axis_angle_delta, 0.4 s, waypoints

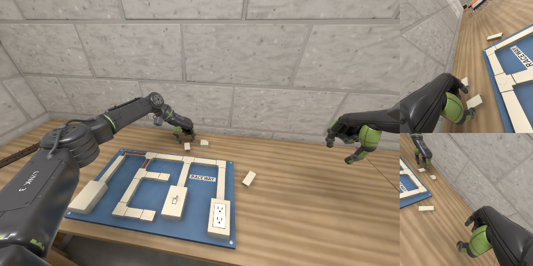R 444 -292 231, 1 0 -100, 96 29 1, 25, tips 15 19 125, 15 75 125, 6 43 74, -10 40 66, -21 39 59. L 635 160 52, 1 -5 -100, -32 95 -5, 23, tips 15 -20 124, 15 -73 125, 6 -43 74, -10 -40 66, -22 -39 60. Base. Camera 110 12 497, 79 13 -60, 16 -99 0

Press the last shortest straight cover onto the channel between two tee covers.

right position: 0.0 0.0 0.0; rotation: 0.79 -0.53 0.30 0.1; gripper: 2.5; thumb: 0.0 0.0 0.0; index: 0.0 -0.1 0.0; middle: -0.1 0.1 0.0; ring: 0.0 0.0 0.0; little: 0.1 0.0 0.0
left position: 0.3 -0.2 -0.8; rotation: 0.09 -0.24 -0.97 1.7; thumb: 0.0 0.0 0.0; index: 0.0 0.0 0.0; middle: 0.0 0.0 0.0; ring: 0.0 0.0 0.0; little: 0.1 0.0 0.0
base: -0.1 0.0 0.0
